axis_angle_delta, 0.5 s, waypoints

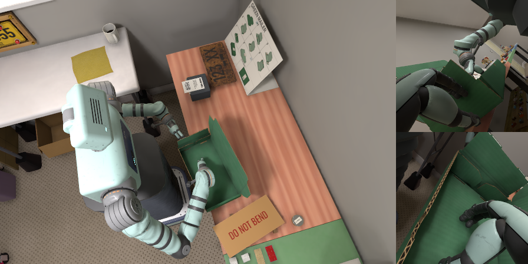R 326 -70 876, 0 -6 -100, 17 98 -6, 65, tips 12 3 104, 20 80 104, 3 80 104. L 267 112 899, 31 -67 -68, -28 62 -74, 37, tips 13 -19 107, 17 -66 108, 4 -72 105. Base. Camera 278 -418 2202, 6 39 -92, 96 -27 -5

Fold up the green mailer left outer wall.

right position: 0.0 -0.2 -1.1; rotation: -0.94 0.35 0.02 2.6; gripper: 6.3; thumb: 0.0 0.0 0.0; index: -0.3 -0.6 0.1; middle: -0.1 -0.1 0.3
left position: 2.4 -1.7 2.5; rotation: 0.03 0.01 -1.00 13.0; gripper: 2.9; thumb: 0.0 0.1 -0.3; index: 0.0 0.3 -0.2; middle: 0.0 0.8 0.0
base: 0.0 0.0 0.0
